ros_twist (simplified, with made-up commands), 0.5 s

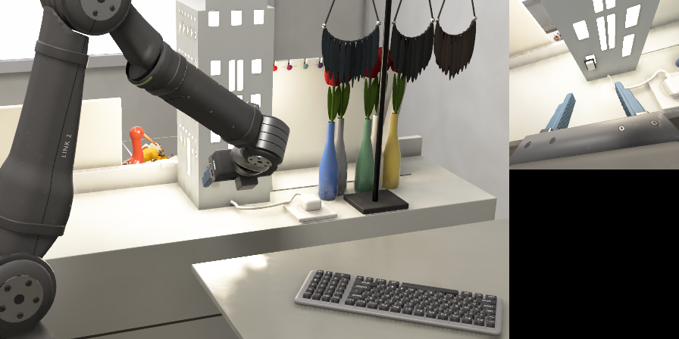R 458 290 98, 0 82 -57, 100 0 0, 75. Camera -43 -1135 642, 34 88 -33, 93 -36 2

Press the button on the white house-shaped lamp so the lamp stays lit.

twist: {linear: {x: 0.000, y: -0.017, z: 0.010}, angular: {x: 0.00, y: 0.00, z: 0.00}}
gripper: {position: 0.110}
